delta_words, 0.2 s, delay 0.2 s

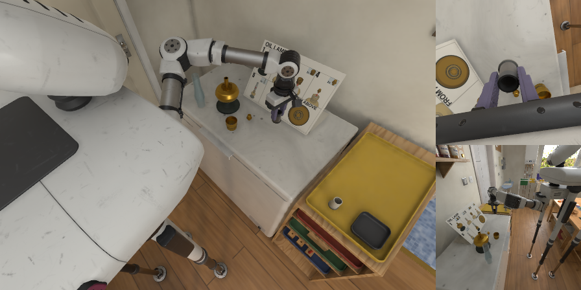R 181 619 565, -1 100 0, -84 -1 -55, 30. Base. Camera 818, -8 82 57, 100 9 0

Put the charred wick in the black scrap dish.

R right 64 down 13 near 88 cw 5 close 6 B500500500
